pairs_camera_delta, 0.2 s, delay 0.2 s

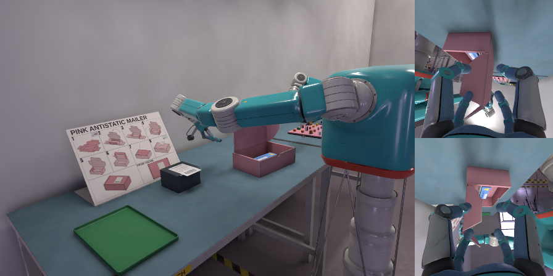R 391 -123 1386, -43 83 -35, 17 -31 -94, 60, tips 0 -37 123, 36 0 123, 0 36 123, -36 0 123. L 51 -18 1201, 74 53 42, -68 55 48, 62, tips 0 38 123, 37 0 123, 0 -38 123, -38 0 123. Base. Camera 1282, -5 -96 -27

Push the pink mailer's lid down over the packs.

R: position x=-52 y=+27 z=+32 rotation rx=-5.0 ry=-1.5 rz=-4.0 grip=+2 thumb thumb_x=+0 thumb_y=-1 thumb_z=+0 index index_x=+1 index_y=+0 index_z=+0 middle middle_x=+0 middle_y=+1 middle_z=+0 ring ring_x=-1 ring_y=+0 ring_z=+0 | L: position x=+0 y=+0 z=+0 rotation rx=+0.0 ry=+0.0 rz=+0.0 grip=+1 thumb thumb_x=+0 thumb_y=+1 thumb_z=+0 index index_x=+1 index_y=+0 index_z=+0 middle middle_x=+0 middle_y=+0 middle_z=+0 ring ring_x=+0 ring_y=+0 ring_z=+0 | base forward=+0 left=+0 turn_left=+0.0
